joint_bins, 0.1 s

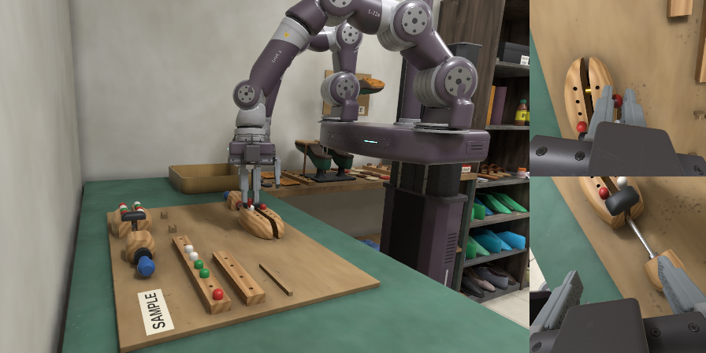R joints 18 -1 85 82 77 41 -157, 363 -141 87, 24 59 -77, 92 -39 -1, 94. L joints -23 43 19 85 -16 36 110, 478 53 103, 4 16 -99, 96 -27 -1, 14. Torso joints 786. Base. Camera 778 733 298, -43 -88 -19, -90 44 3

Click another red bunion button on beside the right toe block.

128 128 128 128 128 128 128 255 123 131 128 126 129 131 141 0 128 128 128 128
